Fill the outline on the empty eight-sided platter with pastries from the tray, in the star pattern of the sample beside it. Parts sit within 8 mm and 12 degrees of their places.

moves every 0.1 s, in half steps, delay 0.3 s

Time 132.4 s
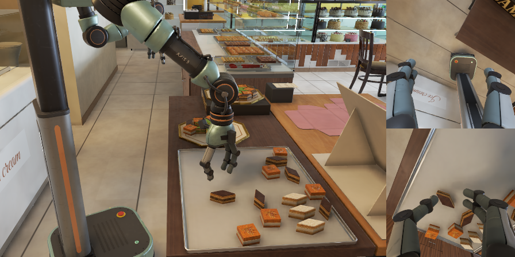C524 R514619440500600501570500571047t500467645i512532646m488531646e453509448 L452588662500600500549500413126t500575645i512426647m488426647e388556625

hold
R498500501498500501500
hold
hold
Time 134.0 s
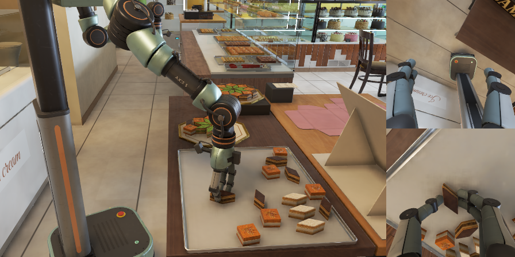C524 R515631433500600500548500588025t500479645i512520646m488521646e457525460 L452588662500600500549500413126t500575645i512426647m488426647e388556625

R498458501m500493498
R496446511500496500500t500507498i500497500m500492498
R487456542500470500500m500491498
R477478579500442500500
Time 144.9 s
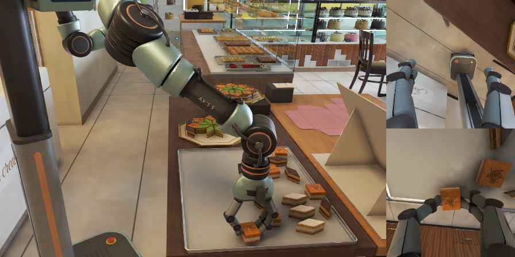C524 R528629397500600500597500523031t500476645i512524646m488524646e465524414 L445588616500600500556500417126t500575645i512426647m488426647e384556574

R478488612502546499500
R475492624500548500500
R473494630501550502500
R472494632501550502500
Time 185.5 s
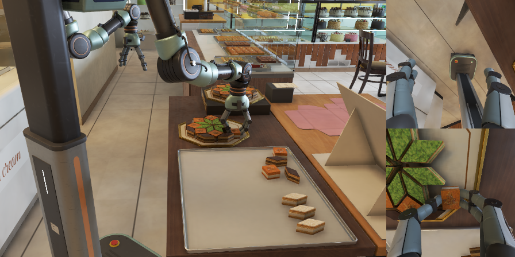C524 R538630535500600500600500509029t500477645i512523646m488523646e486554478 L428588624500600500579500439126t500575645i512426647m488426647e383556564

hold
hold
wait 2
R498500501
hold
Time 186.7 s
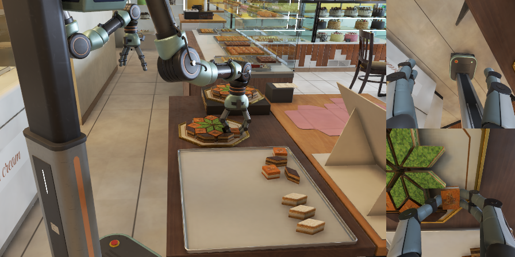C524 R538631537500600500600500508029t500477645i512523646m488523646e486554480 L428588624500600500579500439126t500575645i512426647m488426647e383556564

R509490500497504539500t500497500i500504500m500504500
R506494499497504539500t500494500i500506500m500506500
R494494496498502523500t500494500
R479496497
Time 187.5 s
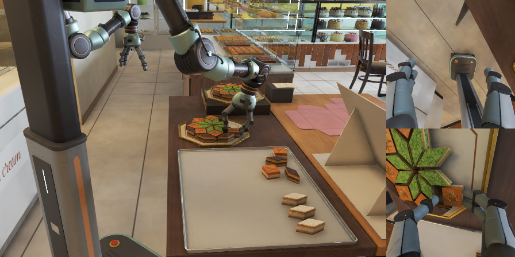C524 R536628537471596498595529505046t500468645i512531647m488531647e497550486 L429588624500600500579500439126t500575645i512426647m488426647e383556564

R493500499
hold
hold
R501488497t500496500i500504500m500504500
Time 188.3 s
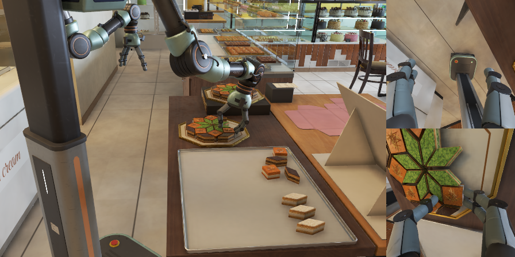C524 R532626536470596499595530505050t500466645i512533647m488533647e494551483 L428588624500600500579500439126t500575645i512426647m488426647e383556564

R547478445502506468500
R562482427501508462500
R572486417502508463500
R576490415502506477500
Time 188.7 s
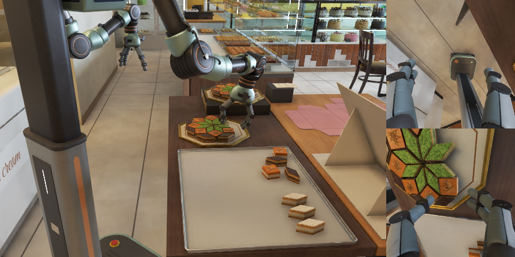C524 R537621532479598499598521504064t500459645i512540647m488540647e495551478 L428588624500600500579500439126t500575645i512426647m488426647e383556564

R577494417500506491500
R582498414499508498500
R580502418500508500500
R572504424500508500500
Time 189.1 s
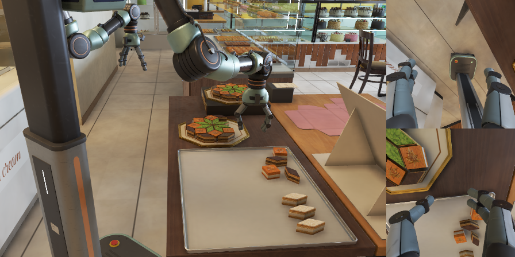C524 R553618515500600500600500498064t500459645i512540647m488540647e498546459 L428588624500600500579500439126t500575645i512426647m488426647e383556564

R556506438500506500500
R530506465502504499500
R510502488
hold
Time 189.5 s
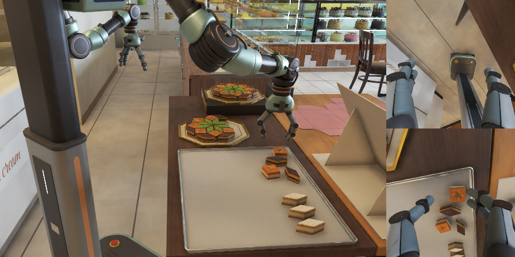C524 R569619498500600500600500493064t500459645i512540647m488540647e508537452 L428588624500600500579500439126t500575645i512426647m488426647e383556564

hold
hold
R497530499498498501500t500504500i500496500m500496500
R498556501t500512500i500488500m500488500
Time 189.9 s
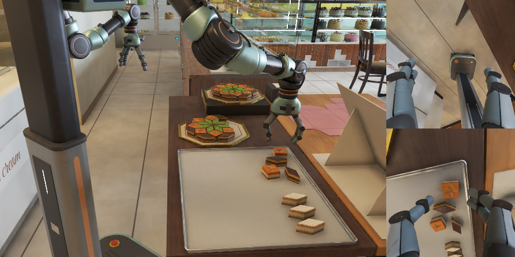C524 R571619495500600501600500491064t500459645i512540647m488540647e510535452 L428588624500600500579500439126t500575645i512426647m488426647e383556564

R496556502t500512500i500488500m500488500
R498536501t500512500i500488500m500488500
R497522499t500502500i500498500m500499500
R499512498t500505499i500496499m500496499
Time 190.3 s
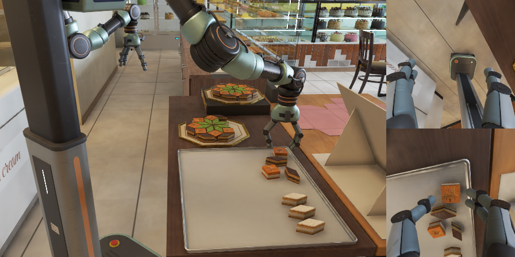C524 R571627495499600500600501492051t500465645i512534647m488534647e509538456 L428588624500600500579500439126t500575645i512426647m488426647e383556564

Rt500508498i500494498m500494498
Rt500510497i500492498m500492498
hold
Rt500509498i500492499m500493499
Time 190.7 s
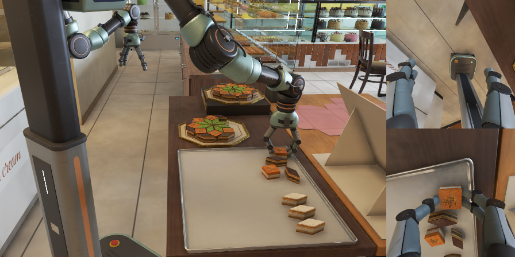C524 R571631495499600500600500492040t500471645i512528647m488528647e508540460 L428588624500600500579500439126t500575645i512426647m488426647e383556564

Rm500493499
R497498499m500493499
R497488499t500508498i500493498m500493499
R498476501
R496456502
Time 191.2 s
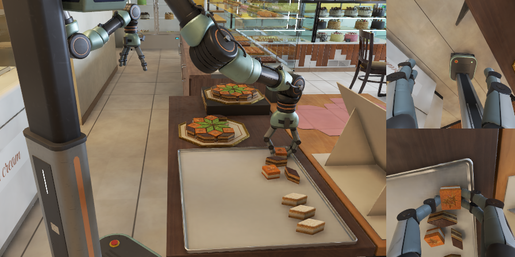C524 R572631495500600500600500492033t500475645i512525646m488525646e508540460 L428588624500600500579500439126t500575645i512426647m488426647e383556564

R493444508
R479454538500498500500
R460474572500494500500t500508498i500493499m500494499
R448486597500494500500
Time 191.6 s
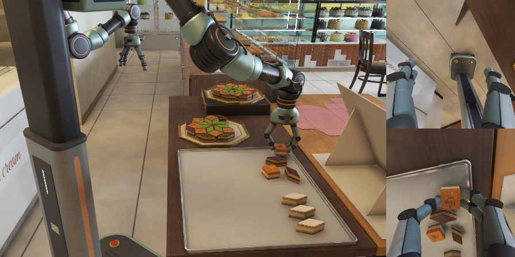C524 R571626496500600500600500492031t500476645i512524646m488524646e508539457 L428588624500600500579500439126t500575645i512426647m488426647e383556564

R441490610500494500500
R438494618500494500500t500509498m500493498
R438496614500494500500
R436498617
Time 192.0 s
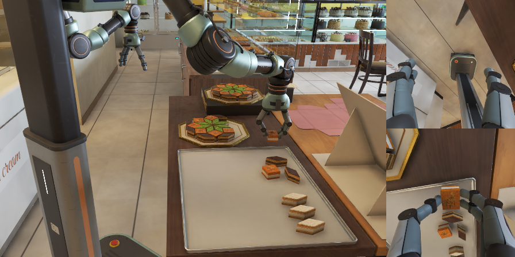C524 R564619509500600500600500495030t500476645i512523646m488523646e506541459 L428588624500600500579500439126t500575645i512426647m488426647e383556564

R437500616500496500500
R437502616500494500500
R439504611500494500500t500507498
R445508599500494500500t500506498
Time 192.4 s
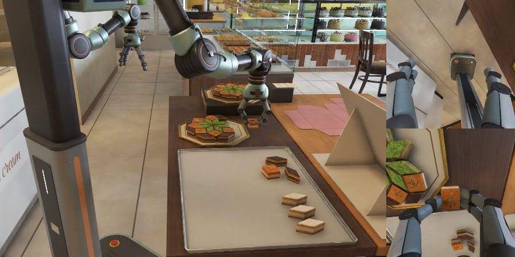C524 R553618531500600500600500499029t500477645i512523646m488523646e497550477 L428588624500600500579500439126t500575645i512426647m488426647e384556564

R454510583500494500500i500495499m500495499
R472506547
R490500516502498499500
hold
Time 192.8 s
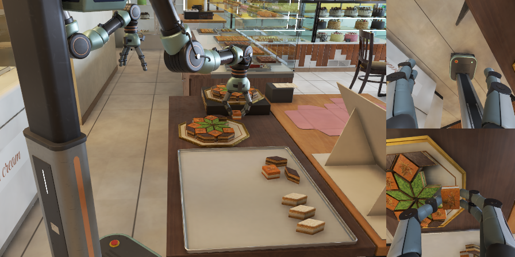C524 R540620558500600499600500503029t500477645i512523646m488523646e488552498 L428588624500600500579500439126t500575645i512426647m488426647e384556564

R498500496t500505499
hold
hold
R499524498500502500500
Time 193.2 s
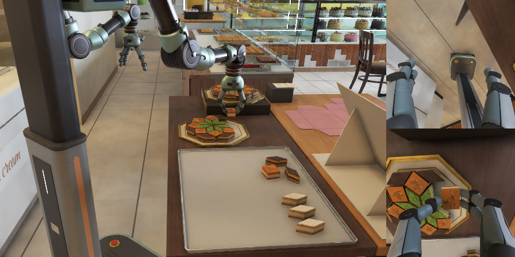C524 R537620564500600500600500505029t500477645i512523646m488523646e486551504 L428588624500600500579500439126t500575645i512426647m488426647e383556564

R499546498i500496499m500496499
R496546497
R497532499
R496520497
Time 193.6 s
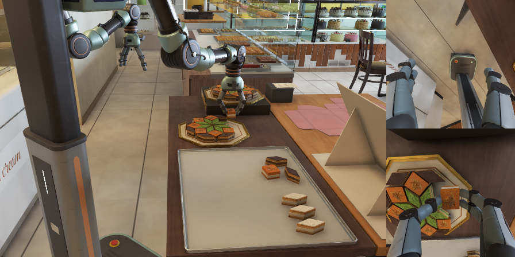C524 R537621564500600500600500505029t500476645i512523646m488523646e487551504 L428588624500600500579500439126t500575645i512426647m488426647e383556564

R495512498t500505498
R495506498
hold
Rt500506499
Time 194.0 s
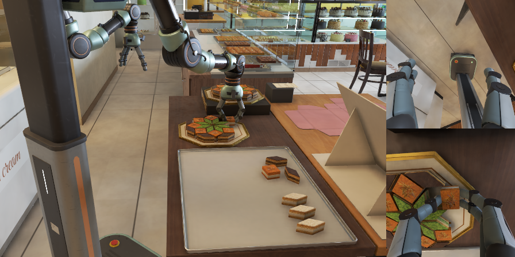C524 R536630564500600500600500504030t500476645i512523646m488523646e487550506 L428588624500600500579500439126t500575645i512426647m488426647e383556564

Rt500507498i500495499m500495499
R499500498t500506499i500496499m500496499
Rt500502500i500499500m500499500
R501498497t500499500i500501500m500501500
R501490497t500498500i500502500m500502500
R499478498t500496500i500503500m500503500
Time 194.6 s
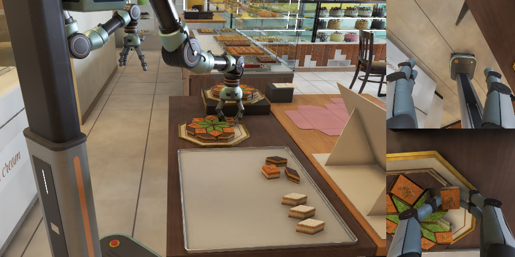C524 R536631564500600500600500504030t500476645i512523647m488523646e487550506 L428588624500600500579500439126t500575645i512426647m488426647e383556564

R498462496t500496500i500504500m500504500
R503452487500496500500t500493500i500507500m500506500
R514460457500472500500t500495500
R527476424501446502500m500504500
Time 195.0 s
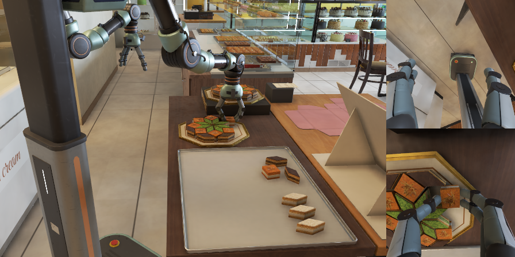C524 R536628564500600500600500505036t500473646i512526647m488526647e487550505 L428588624500600500579500439126t500575645i512426647m488426647e383556564

R538488398501436502500
R544490386500434500500
R545492379500432500500
R544492382500432500500
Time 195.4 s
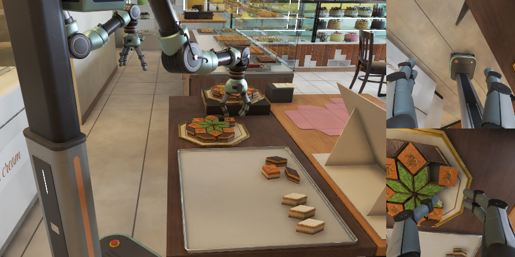C524 R540620553500600500595500530047t500467646i512532647m488531647e488553496 L428588624500600500579500439126t500575645i512426647m488426647e383556564

R544494382500432500500
R545496379500432500500
R544498382500432500500
R543498385500434500500
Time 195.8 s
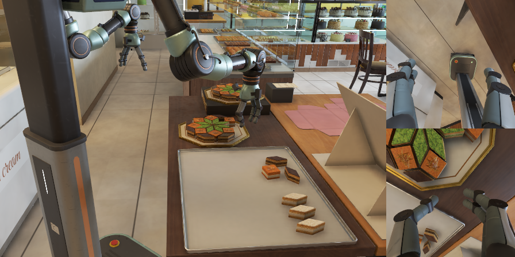C524 R550619528500600500569500572047t500467646i512532647m488532647e495551473 L428588624500600500579500439126t500575645i512426647m488426647e383556564

R544500382500434500500
R543502385500432500500
R538506396500432500500
R533508414500436500500
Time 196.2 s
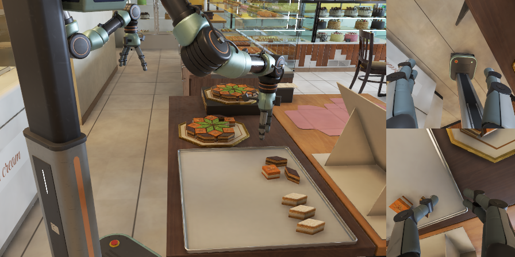C524 R558618506500600500532500595048t500467646i512532647m488532647e503540451 L428588624500600500579500439126t500575645i512426647m488426647e383556564

R518506451500460500500
hold
hold
hold
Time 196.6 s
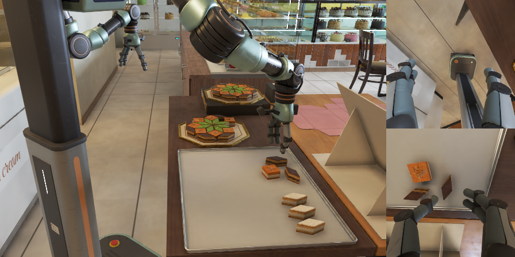C524 R567619482500600500480500598048t500467646i512532647m488532647e509528439 L428588624500600500579500439126t500575645i512426647m488426647e383556564

hold
R497526499t500504500i500495500m500496500
R497552499t500512500i500488500m500488500
R496554500t500512500i500488500m500488500
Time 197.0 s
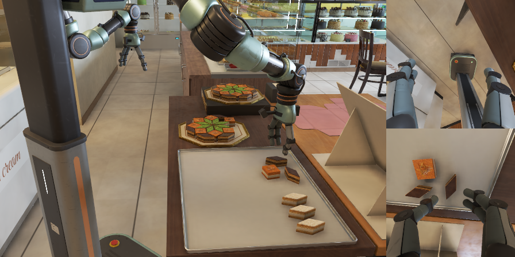C524 R567620481500600500477500597048t500467646i512532647m488532647e509527439 L428588624500600500579500439126t500575645i512426647m488426647e383556564

R498534501t500503499i500498499m500498499
R497520499t500506498i500495498m500495498
R497510499t500502500i500498500m500499500
R497506499t500506499i500495500m500495500
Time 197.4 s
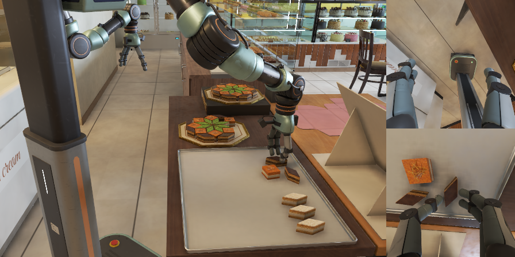C524 R566628482499600500478499597027t500477646i512522647m488522647e507533444 L428588624500600500579500439126t500575645i512426647m488426647e383556564

Rt500508498i500493499m500494499
Rt500509497i500492498m500493498
R497498499i500491497
R499490498
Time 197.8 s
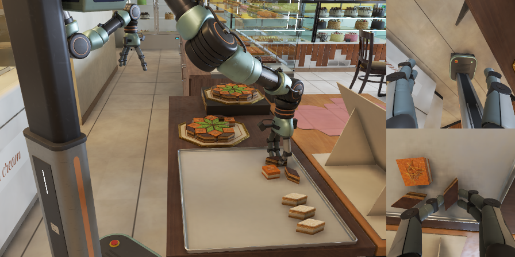C524 R566631481500600500478500597024t500480645i512521647m488520646e506535446 L428588624500600500579500439126t500575645i512426647m488426647e383556564

R500478500m500498500
R497458504
R495446512500504500500i500491498m500499500
R489456537500518500500t500506499
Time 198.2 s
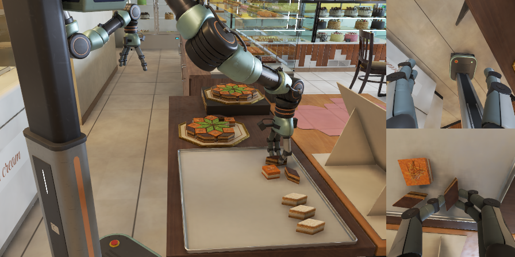C524 R566629481500600500477500597019t500482644i512521646m488515645e506535445 L428588624500600500579500439126t500575645i512426647m488426647e383556564

R480476568500532500500t500505499i500492498
R476486595500538500500
R471492608498540501500t500504498i500494498m500501500
R470494614498542501500t500503499i500495498
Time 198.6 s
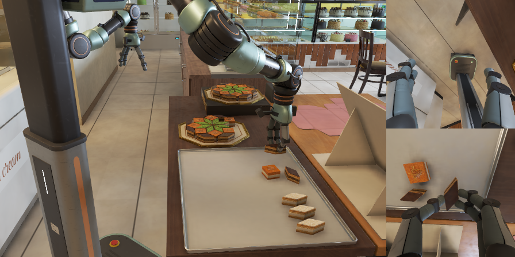C524 R565621485500600500483500599019t500482644i512521647m488515645e508530441 L428588624500600500579500439126t500575645i512426647m488426647e383556564

R470494609500542500500t500502500i500495499m500502501
R470496611502540499500
R470498609500540500500t500503499i500494498m500501500
R468500610500540500500t500504499m500499500
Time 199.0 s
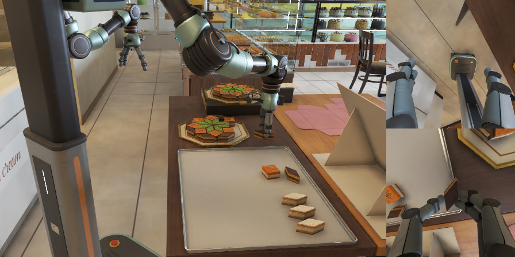C524 R560619510500600499516501599020t500481645i512521647m488516645e504541455 L428588624500600500579500439126t500575645i512426647m488426647e384556564

R470500609500540500500i500495499
R471502608500540500500t500503499m500500501
R470504609500542500500m500501500
R474508596501540497500t500502499i500496499
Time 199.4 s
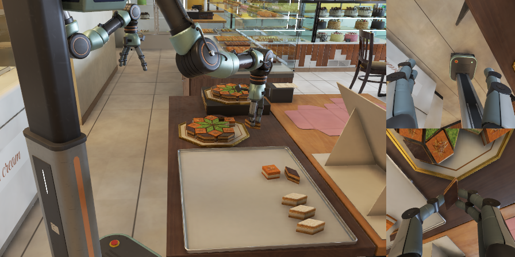C524 R554619534499600500545500589021t500481645i512521646m488516646e499549475 L428588624500600500579500439126t500575645i512426647m488426647e384556564

R478508580501538497500t500501500m500501500
R486506543500524500500
hold
hold
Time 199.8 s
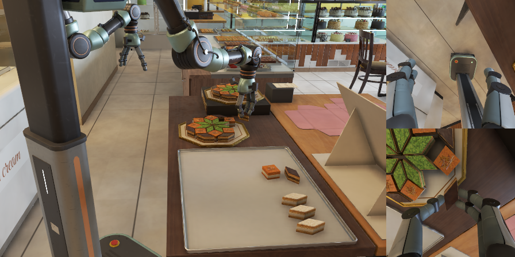C524 R549620556500600500570500572021t500480645i512521647m488517646e495549497 L428588624500600500579500439126t500575645i512426647m488426647e384556564

Ri500497499m500501500
hold
hold
R500520500502494499500
